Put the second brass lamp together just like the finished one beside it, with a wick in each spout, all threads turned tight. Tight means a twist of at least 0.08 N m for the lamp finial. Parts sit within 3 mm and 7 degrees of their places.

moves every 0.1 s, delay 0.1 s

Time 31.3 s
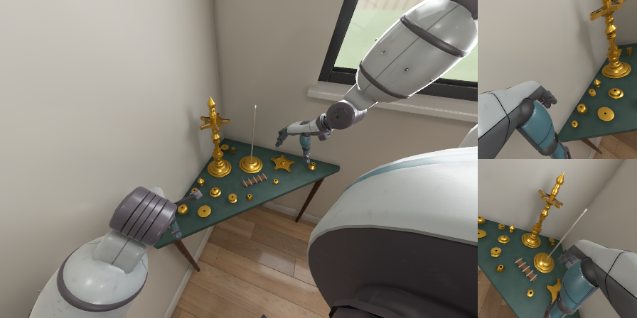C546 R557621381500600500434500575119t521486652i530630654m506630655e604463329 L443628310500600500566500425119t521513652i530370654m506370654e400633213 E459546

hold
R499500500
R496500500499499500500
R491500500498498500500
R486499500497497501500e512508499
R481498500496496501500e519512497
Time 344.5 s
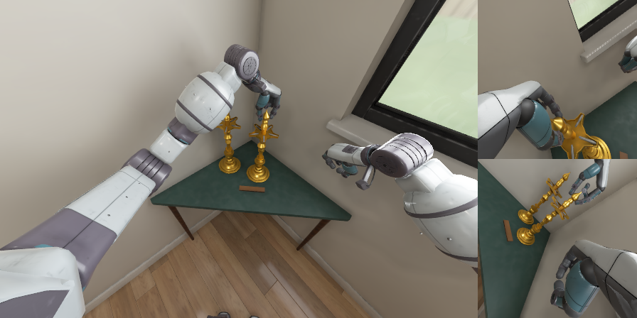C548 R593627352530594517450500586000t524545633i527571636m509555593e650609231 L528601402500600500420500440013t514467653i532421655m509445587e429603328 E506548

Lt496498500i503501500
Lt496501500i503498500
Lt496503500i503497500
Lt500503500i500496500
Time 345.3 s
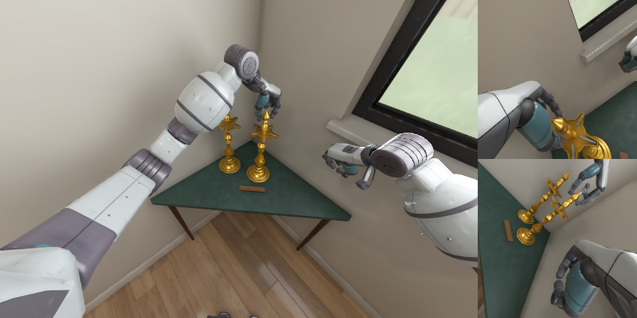C548 R593627352530594517450500586000t524545633i527571636m509555593e651609231 L528601403500600500420500440021t517471654i528415655m509445587e429603328 E506548

Lt505493499i497507499
Lt502488498i501513498
Lt501486498i502513498
Lt498488498i502512498
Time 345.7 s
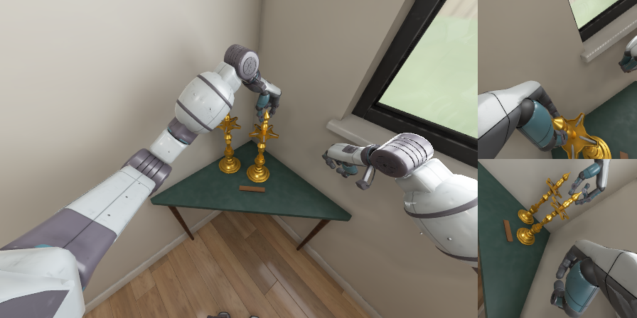C548 R593627352530594517450500586000t524545633i527571636m509555593e651609231 L528601403500600500420500441016t524468654i523419655m509445587e429603328 E506548

Lt497489498
hold
Lt497489498i502512497
Li503512497
Lt496488498
Lt496488497
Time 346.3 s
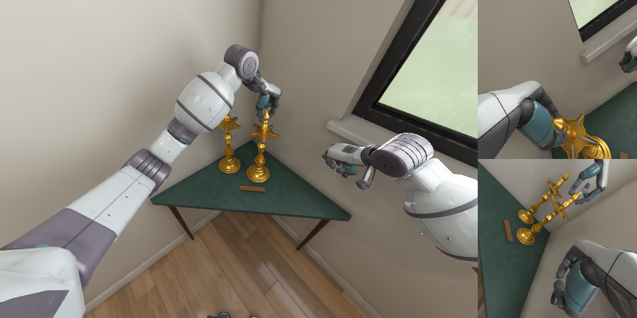C548 R593627352530594517450500586000t524545633i527571636m509555593e651609231 L528601403500600500420500440015t523468654i524419656m509445587e429603328 E506548

Li502512496
hold
Lt499492498i502508497
Lt498499499i502501499
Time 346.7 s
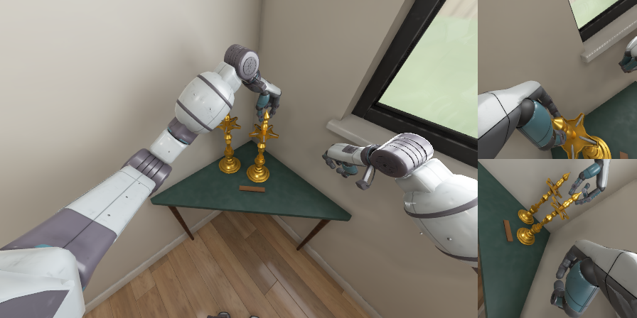C548 R593627352530594517450500586000t524545633i527571636m509555593e651609231 L528601403500600500420500440015t521468654i525419655m509445587e429603328 E506548

Lt497504500i502496500
Li501496500
Lt500503500i499497500
Lt502502500i497498500
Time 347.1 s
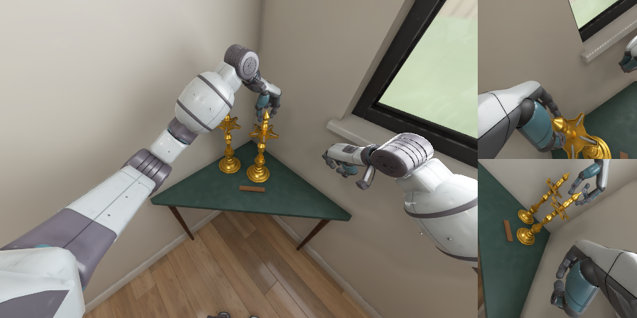C548 R593627352530594517450500586000t524545633i527571636m509555593e651609231 L528601403500600500420500440020t519471654i527416655m509445587e429603328 E506548

Lt503501500
Lt499500500i501500500
Lt500499500i499499500m500501503
Lt500499500i497499500m500501506
hold
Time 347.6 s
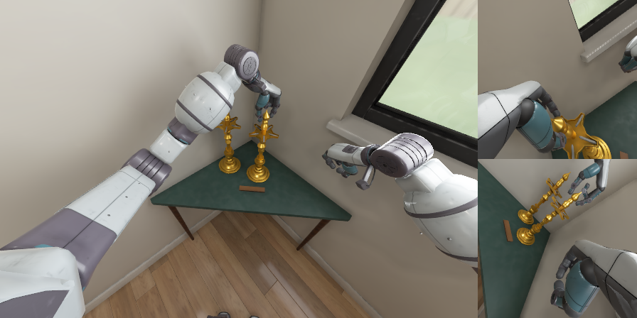C548 R593627352530594517450500586000t524545633i527571636m509555593e651609231 L528601403500600500420500441021t520472654i525414655m509445589e429603328 E506548

Lt501495500i498503500
Lt501493500i500506500
hold
Lt500499500i501506500
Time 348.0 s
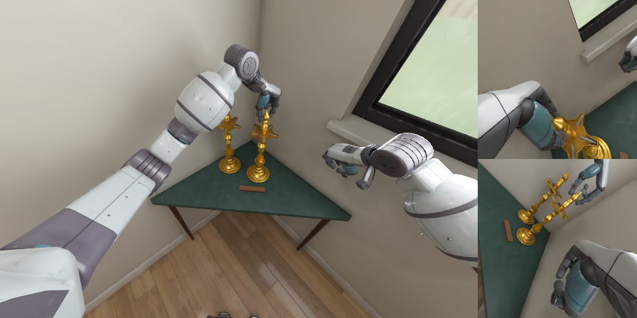C548 R593627352530594517450500586000t524545633i527571636m509555593e651609231 L528601403500600500420500440016t521468654i523417655m509446593e429603328 E506548

Lt501495499i501505499m500500499
Lt501486496i502512496m500500497
L500501500t502478494i503519494m500501496
Lt502476493i503521493m500501496
Li503520494m500500496
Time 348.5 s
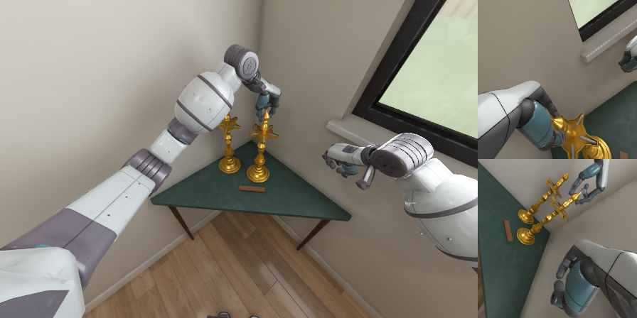C548 R593627352530594517450500586000t524545633i527571636m509555593e651609231 L528602403500600500420500440014t521467653i523419655m509446590e429603328 E506548

Lt502478494m500500496
Lm500500496
Lm500500496
hold
